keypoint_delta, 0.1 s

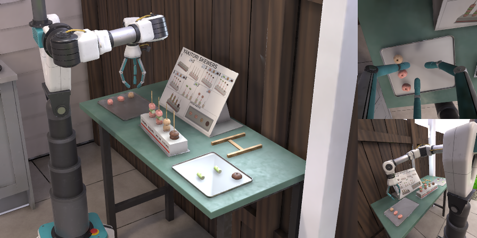R -229 1053 2477, -1 100 -1, -7 -1 -100, 40, tips 0 -27 199, 23 13 199, -23 13 199. Base. Camera 1156, -1 45 89, 100 1 0

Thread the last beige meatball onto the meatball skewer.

R477533550502499503503500502t500501500i499500500m500500500 B500500500
